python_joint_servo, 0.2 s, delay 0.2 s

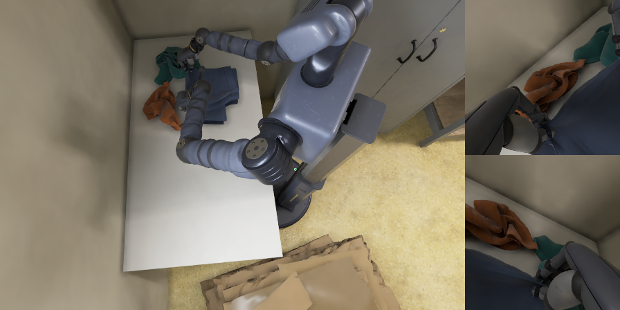R joints 35 12 -16 55 37 -56 -20, 659 -195 915, -7 11 -99, 93 37 -2, 0, tips 15 33 124, 22 48 125, 3 49 126, -13 47 121, -28 49 110. L joints 52 7 -88 73 16 -75 103, 556 -32 915, 2 -12 -99, -93 -37 2, 0, tips 20 -37 124, 22 -53 127, 6 -51 124, -12 -47 121, -28 -49 109. Torso joints 894. Base. Camera 39 444 2025, 17 -28 -94, -89 -46 -2
right.servo_j([0.615, 0.216, -0.274, 0.959, 0.650, -0.970, -0.347])
right.gripper.move(0.000)
right.move_thumb(0.015, 0.033, 0.124)
right.move_index(0.022, 0.048, 0.125)
right.move_middle(0.003, 0.049, 0.126)
right.move_ring(-0.013, 0.047, 0.121)
right.move_little(-0.028, 0.049, 0.110)
left.servo_j([0.899, 0.116, -1.532, 1.272, 0.284, -1.304, 1.797])
left.gripper.move(0.000)
left.move_thumb(0.020, -0.037, 0.124)
left.move_index(0.022, -0.053, 0.127)
left.move_middle(0.006, -0.051, 0.124)
left.move_ring(-0.012, -0.047, 0.121)
left.move_little(-0.028, -0.049, 0.109)
torso.move(0.894)
base.move(0.000, 0.000, 0.000)

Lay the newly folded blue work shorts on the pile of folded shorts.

right.servo_j([0.715, 0.155, -0.285, 0.699, 0.678, -0.865, -0.448])
right.move_thumb(0.021, 0.078, 0.100)
right.move_index(0.017, 0.024, 0.112)
right.move_middle(0.006, 0.035, 0.118)
left.servo_j([0.875, 0.092, -1.520, 1.139, 0.289, -1.205, 1.772])
left.move_thumb(0.021, -0.079, 0.099)
left.move_index(0.018, -0.023, 0.111)
left.move_middle(0.005, -0.041, 0.119)
left.move_ring(-0.012, -0.048, 0.122)
left.move_little(-0.028, -0.050, 0.109)
